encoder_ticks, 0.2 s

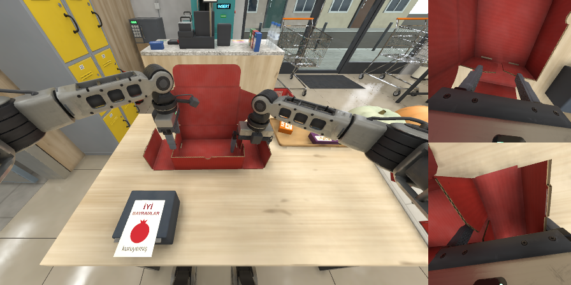R joints 72 31 -80 83 78 -85 50, 499 -132 19, 0 8 -100, 1 -100 -8, 110. L joints 83 32 -84 87 84 -91 -35, 497 141 86, 1 -1 -100, -100 -1 -1, 72. Torso joints 363. Base. Head 0 45. Camera 120 -1 439, 71 0 -71, 0 -100 0
2869,2404,1137,2995,2934,1082,2617,110,2994,2414,1088,3033,3003,1012,1646,72,363,0,0,2048,2047,2561

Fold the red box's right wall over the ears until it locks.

2869,2393,1137,2991,2933,1083,2623,110,2984,2415,1081,3035,2997,1020,1648,73,362,0,0,2048,2047,2561
